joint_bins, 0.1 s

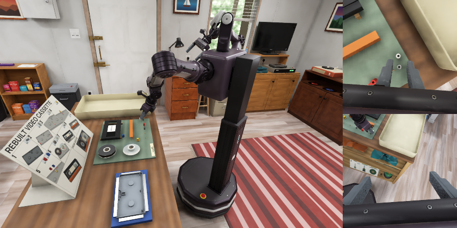R joints 130 68 -65 146 -65 32 -62, 324 -47 387, 40 59 -71, 92 -28 29, 110. L joints 22 113 -50 140 -40 -27 -41, 358 402 45, 41 15 -90, 33 -95 0, 25. Torso joints 728. Base. Camera -420 1036 642, 56 -66 -50, -75 -66 4

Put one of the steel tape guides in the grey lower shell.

128 128 128 128 128 128 128 255 127 127 127 127 130 127 127 59 128 128 128 128
